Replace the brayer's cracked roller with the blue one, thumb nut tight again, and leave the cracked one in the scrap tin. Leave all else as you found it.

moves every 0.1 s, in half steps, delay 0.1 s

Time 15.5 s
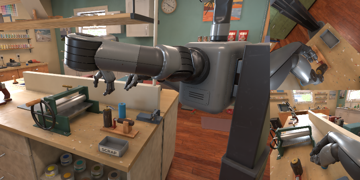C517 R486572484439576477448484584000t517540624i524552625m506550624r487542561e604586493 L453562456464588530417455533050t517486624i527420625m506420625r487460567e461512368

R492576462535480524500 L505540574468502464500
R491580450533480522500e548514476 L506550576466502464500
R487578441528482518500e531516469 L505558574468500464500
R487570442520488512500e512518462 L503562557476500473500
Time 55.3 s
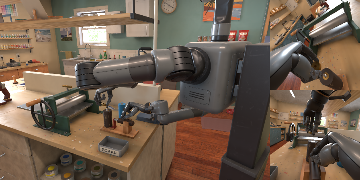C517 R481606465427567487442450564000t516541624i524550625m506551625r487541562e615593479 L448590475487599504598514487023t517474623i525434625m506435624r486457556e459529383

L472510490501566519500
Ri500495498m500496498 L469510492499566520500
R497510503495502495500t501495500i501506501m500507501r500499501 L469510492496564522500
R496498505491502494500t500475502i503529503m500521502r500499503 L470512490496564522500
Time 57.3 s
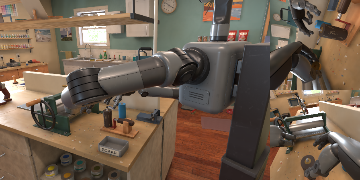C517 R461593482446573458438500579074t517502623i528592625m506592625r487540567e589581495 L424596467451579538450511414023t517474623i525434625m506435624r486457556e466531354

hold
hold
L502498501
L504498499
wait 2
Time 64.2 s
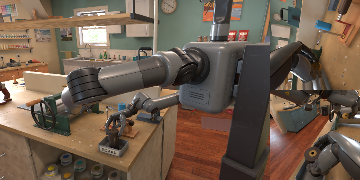C517 R471609427479572434405499530045t518514624i526576625m506576625r486543556e584580493 L424595467451579538450511414023t517475624i525435625m506435624r486457556e466530354

Rt500499500i500502500m500502500
Rt500498500i500503500m500503500
Rt500495500i501506500m500506500r500499502
Rt499496500r500499505
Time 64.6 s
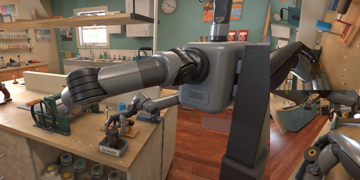C517 R471610427479573434405500530051t518512624i527580625m506579625r486543556e584580493 L424596467451579538450511414023t517475624i525435625m506435624r486457556e466530354

Rt499498500r500499505
Rr500499505
Rr500499505
Rr500499505
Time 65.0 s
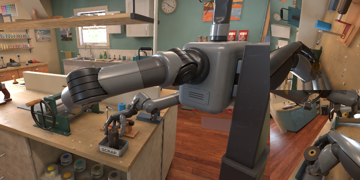C517 R471610427479573434405500530057t517510624i527583625m506583625r487541563e584580493 L424595467451579538450511414023t517475624i525435625m506435624r486457556e466530354

hold
hold
R500490500t500495500i501506500m500506500
R500474500t500491500i501509500m500509500e495488511
R500450500t500492500e489482518
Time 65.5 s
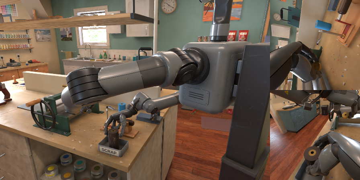C517 R471608427479573434405500530061t517508624i527586625m506586625r487541566e584579494 L424595467451579538450511414023t517475624i525435625m506435624r486457556e466530354

R501430502e486480521
R502416509500502500500e487478523
R504412522500506500500e491476525
R509436552500516500500e513486527
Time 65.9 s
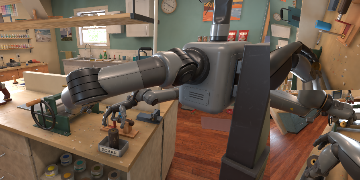C517 R471593428478573435405500531074t517501624i528592625m506592625r487541566e582574499 L424595467451579538450511414023t517475624i525435625m506435624r486457556e466530354

R513466582500522500500
R515488595500526500500
R514496599500528500500
R514502599500528500500
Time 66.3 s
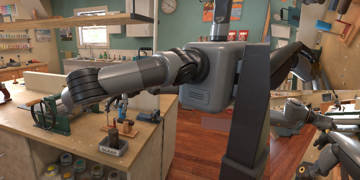C517 R473586446468573439412500547074t517501624i528592625m506592625r487541566e590575503 L424595467451579538450511414023t517475624i525435625m506435624r486457556e466530354

R515502597500526500500
R515500597500526500500
R515500597500528500500e538500512 Lt504482496
R517500598500528500500e536498512
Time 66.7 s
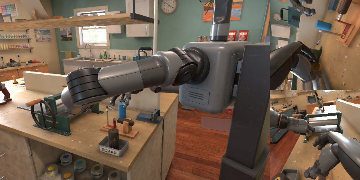C517 R475586468456573447423500564074t517501624i528592625m506592625r487541566e600576506 L424595467451579538450511414023t517475624i525435625m506435624r486457556e466530354

R515500597500528500500e533498509
R515500597500528500500
R515500597500528500500
R514500599502528501500 Lt501482495m500506498
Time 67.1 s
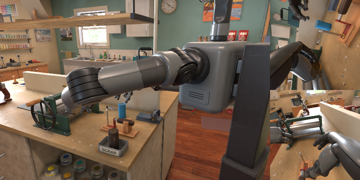C517 R478586490446572457438500579074t517501624i528592625m506592625r487541566e606575508 L424595467451579538450511414023t518475624i525435625m506436624r486457556e466530354

R513502597502528501500
R514512593500526500500e514498504
R514524587500524500500e514500502
R510542563500518500500e510510492
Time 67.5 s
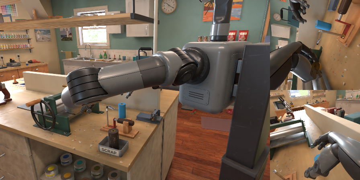C517 R480588511439572469455500589074t517501624i528592625m506592625r487541566e609575508 L424595467451579538450511414023t517475624i525435625m506435624r486457556e466530354

R505556536500512500500e507516483
R502550515e504514485
R501534502e503510488
R501516498e502506494
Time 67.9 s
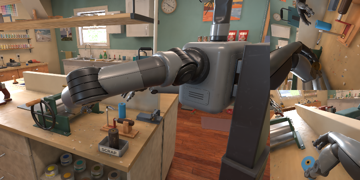C517 R481598519436572473462501592074t517501624i528592625m506592625r487541566e611578506 L424595467451579538450511414023t517475624i525435625m506435624r486457556e466530354

Re501502498
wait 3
R500498500
hold
R500498500
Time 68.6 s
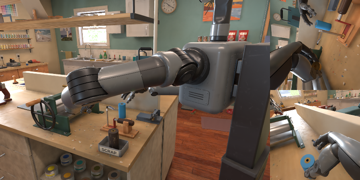C517 R481599518436572473462500592074t517501624i528592625m506592625r487541566e611578505 L424595467451579538450511414023t517475624i525435625m506435624r486457556e466530354

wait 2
R489504495
R480514490
R472532488
R472548488t500502500i500498500m500497500
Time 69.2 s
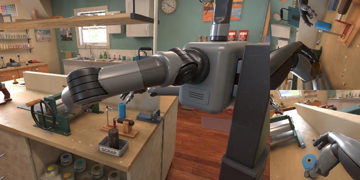C517 R478601517436572473462500592074t517501624i528592625m506592625r487541566e607580503 L424595467451579538450511414023t517475624i525435625m506435624r486457556e466530354

R482546491t500504500i500496500m500495500
R495534496
R502516499t500501500i500501500m500500499
Rt500504500i500498500m500498500 Lt501483496
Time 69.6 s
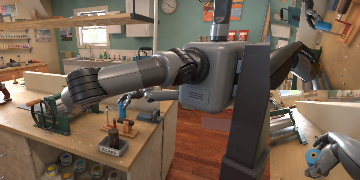C517 R475610516436572473462500592067t517504624i527589625m506587625r487541566e605582500 L424595467451579538450511414023t517475624i525435625m506435624r486457556e466530354

R500500500t500501500m500499500
Rt500502500i500499500m500498500e501496504
Rt500508500i500496500m500495500r500500498
Rt500504500i500496500r500500501
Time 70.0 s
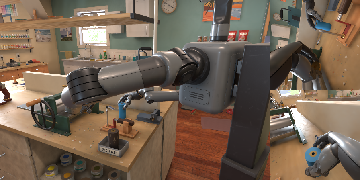C517 R475610516436572473462500592064t517506624i527588625m506586624r487541566e605581501 L424595467451579538450511414023t517475624i525435625m506435624r486457556e466530354

R502500501t500508500i499490500m500490500
Rt500510500i499489500m500488500
Rt500510500i499489500m500489500
Rt500497500i499495500m500499500
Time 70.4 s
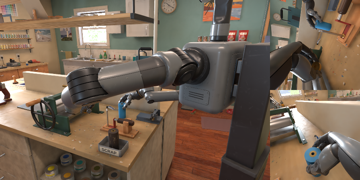C517 R475610516436572473462500592045t517515624i526577625m506576625r487541567e605581501 L424595467451579538450511414023t517475624i525435625m506435624r486457556e466530354

Rt500501499i500499499m500498499
Rt501509498i500497499m500496498r500500498
Rt501518497i500494499m500493498r500500497
Rt501519497i499493499m500492498
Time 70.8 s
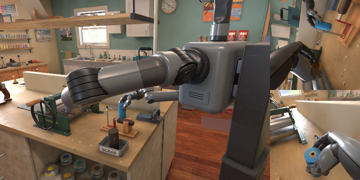C517 R475610516436572473462500592044t517514623i526575624m506575624r487541566e605581501 L424596467451579538450511414023t517475624i525435625m506435624r486457556e466530354

Ri499492499m500491498r500500497
Ri499491499m500490498r500500497
hold
Rt501518498r500500497
R500498500
R500488500
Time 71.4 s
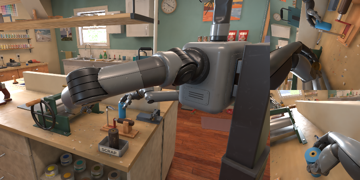C517 R475610516436572473462500592043t517515623i526574625m506574625r487541561e605581501 L424595467451579538450511414023t517475624i525435625m506435624r486457556e466530354

R500474500t501519497i499493499r500501497 Lt502482495
R500448500
R500424500e498482522
R500408500r500501498e494474529
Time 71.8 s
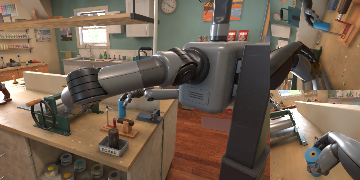C517 R475603516436572473462500592043t516515624i526574625m506574625r487542558e604579503 L424596467451579538450511414023t517475624i525435625m506435624r486457556e466530354

R501400498e488472530
R495398488500498500500e481472526
R488404476500496500500e471472521
R475420454500490500500e461476514
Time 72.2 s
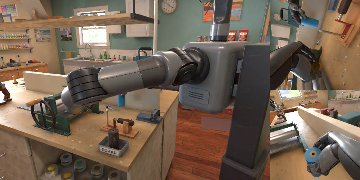C517 R474582514436572473461500592043t516515624i526574625m506574625r486543556e600573509 L424595467451579538450511414023t517475624i525435625m506435624r486457556e466530354

R466436437500486500500e451480505
R457460422500484500500e449486496
R455480415502482501500e449490488
R454494411500482500500e451494482
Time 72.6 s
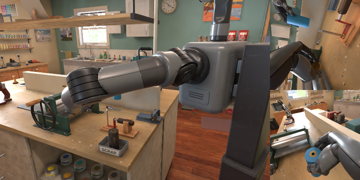C517 R466570499440572467452500588043t516515624i526574625m506575625r486543556e589570508 L424596467451579538450511414023t517475624i525435625m506435624r486457556e466530354

R453496413499482502500e451494480
R459502422499484502500t503518497i499492498
R467506437500486500500
R480514459500490500500
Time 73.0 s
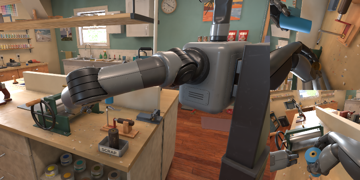C517 R457571481444572459441500581042t516515624i526574625m506574625r486543556e580569504 L424596467451579538450511414023t517475624i525435625m506435624r486457556e466530354

R493518481
R499512496
hold
hold
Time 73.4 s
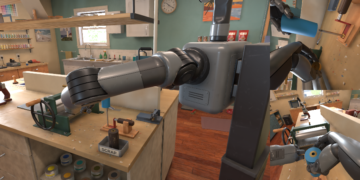C517 R455573477445572458439500579042t517515624i526574624m506574625r486543556e579570502 L424595467451579538450511414023t517475624i525435625m506435624r486457556e466530354

hold
R504504499
R506508502
R508510502
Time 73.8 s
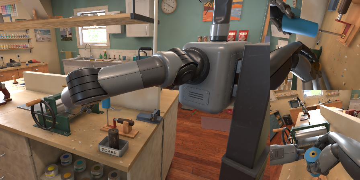C517 R456575477445572458439500579042t517515624i526574624m506574625r486543556e580570502 L424596467451579538450511414023t517475624i525435625m506435624r486457556e466530354

R508510502
R504508501
R502504501
R500502500
